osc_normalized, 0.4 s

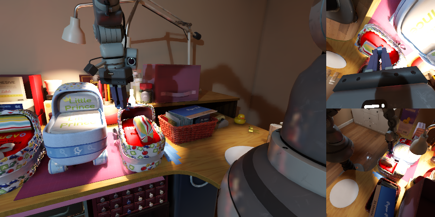R 514 -194 244, 0 -17 -98, 100 6 -1, 11. Camera 179 246 373, 36 -90 -26, -92 -38 2

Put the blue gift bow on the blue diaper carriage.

[0.554, 0.232, -0.003, 0.001, -0.004, 0.249, 0.80]
